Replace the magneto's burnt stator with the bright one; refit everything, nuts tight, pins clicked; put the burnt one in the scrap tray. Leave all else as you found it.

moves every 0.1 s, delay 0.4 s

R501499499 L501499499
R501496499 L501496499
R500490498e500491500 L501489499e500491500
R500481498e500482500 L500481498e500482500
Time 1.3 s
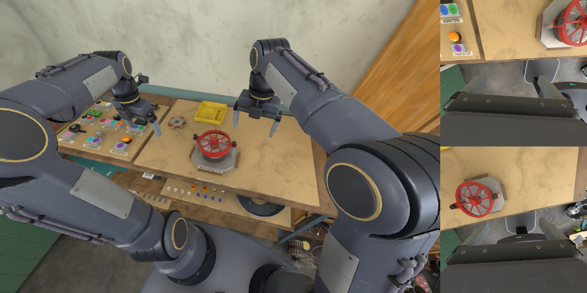C551 R528596346500600500593500462110e545538269 L432605354500600500593500462110e435533277 E522551

R500474498e500476500 L500474498e500476500
R501473499e500477501 L500473498e500477500
R501475499e500478501 L501474499e500477500
R501480498e500478500 L501480499e500478501
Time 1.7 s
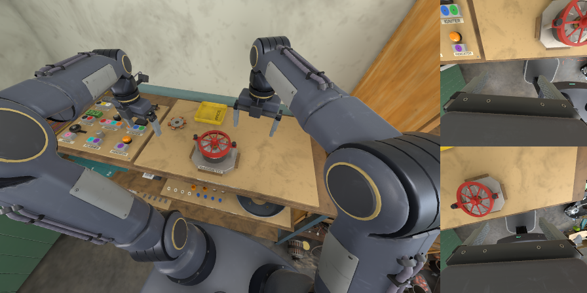C551 R528596346500600500593500462110e545538269 L432605355500600500592500462110e435533277 E522551

R501489498e499483500 L501488498e500483501
L500496498
hold
R500499499
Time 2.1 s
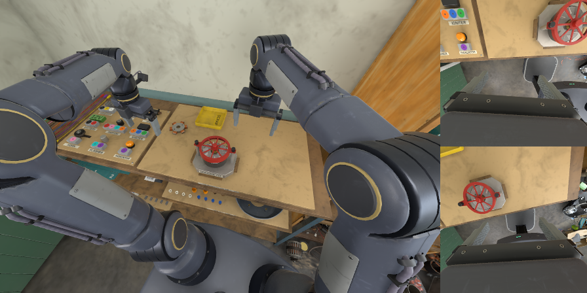C551 R528595346500600500593500462110e545539269 L432604355500600500593500462110e435534277 E522551

hold
hold
B501502504
B502507512
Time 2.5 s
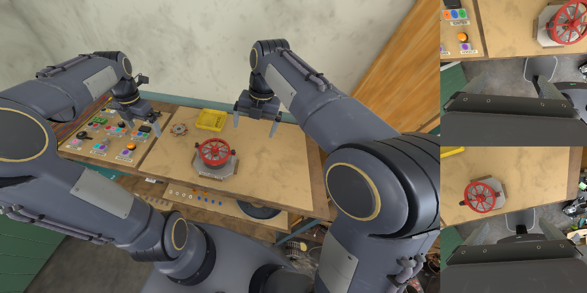C551 R528597346500600500593500462110e545538269 L432605354500600500593500462110e435533277 E522551

B504514524
B506521536
B509527548
B510532557
L500499499 B511537565
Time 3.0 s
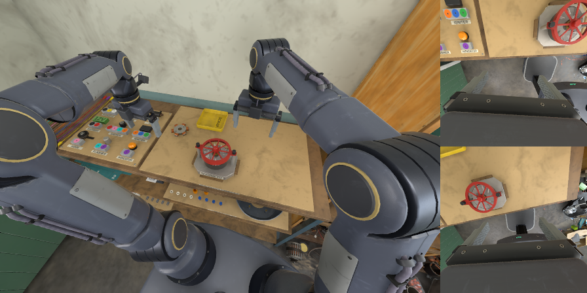C551 R527596346500600500593500462110e544538270 L432605355500600500592500462110e435533278 E522551

B511541571
B512545578
B512546581
B512547583
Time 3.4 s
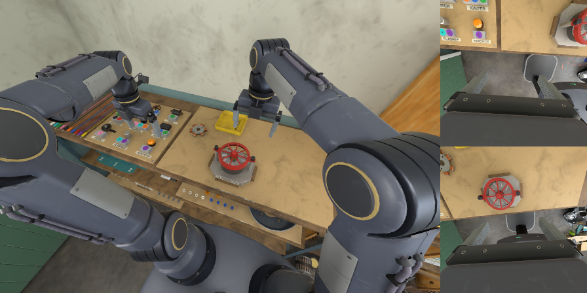C551 R528596346500600500593500462110e542538272 L432605355500600500593500462110e432533277 E522551

B512548584
B513547581
B512544577
B511541572
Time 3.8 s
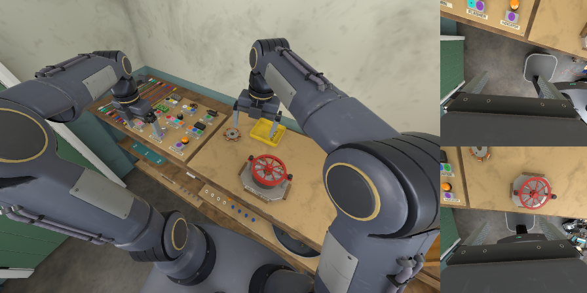C551 R527596346500600500593500462110e541538272 L432605354500600500593500462110e432533276 E522551

B510537565
B510532556
B508526545
B506519534
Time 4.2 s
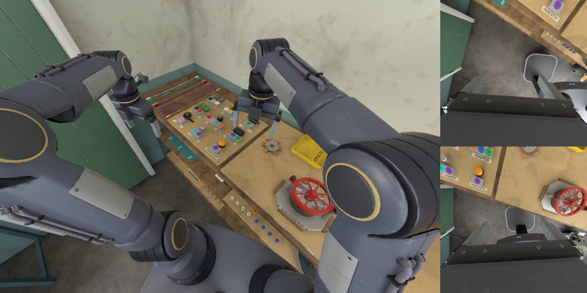C551 R528596346500600500593500462110e545538269 L432605354500600500593500462110e436533277 E522551

B504513524
B502506511
hold
hold
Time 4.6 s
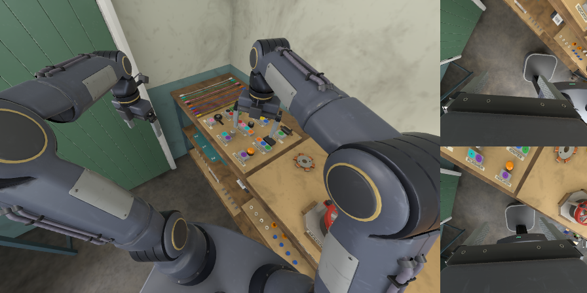C551 R528596346500600500593500462110e545538269 L432605354500600500593500462110e436533276 E522551

hold
hold
hold
E488500
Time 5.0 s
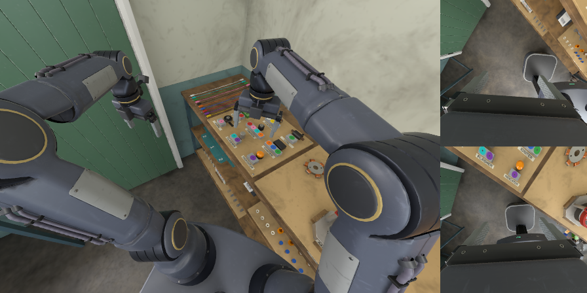C551 R528596346500600500593500462110e545538269 L432605354500600500592500462110e436533277 E522551

E464501
E430501
E396502
E370502
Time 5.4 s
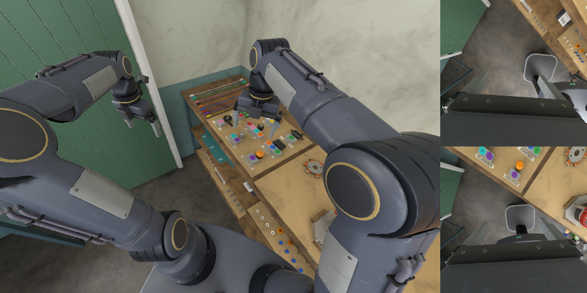C551 R528596346500600500593500462110e545538269 L432605354500600500593500462110e435533277 E522551

E353502
E349502
R502499499 E359502
E381502
